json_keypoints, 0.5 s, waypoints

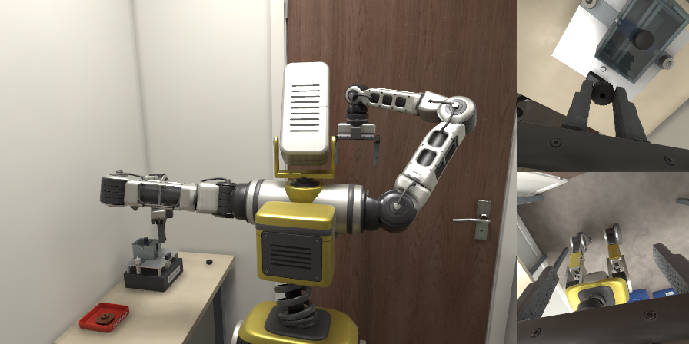R 322 -114 465, 0 0 -100, 0 -100 0, 110. L 231 556 177, 0 1 -100, 90 43 0, 25. Base. Camera -868 -159 707, 93 29 -23, 29 -96 -2
{"right": {"points": [322.1, -113.7, 585.4, 322.1, -48.5, 465.5, 321.9, -178.5, 465.3]}, "left": {"points": [231.0, 554.7, 297.1, 251.5, 565.2, 177.3, 211.1, 546.0, 177.0]}, "base": [0.0, 0.0, 0.000]}

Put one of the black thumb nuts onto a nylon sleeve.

{"left": {"points": [177.4, 603.7, 302.7, 184.2, 611.8, 182.7, 170.0, 597.0, 182.7]}}
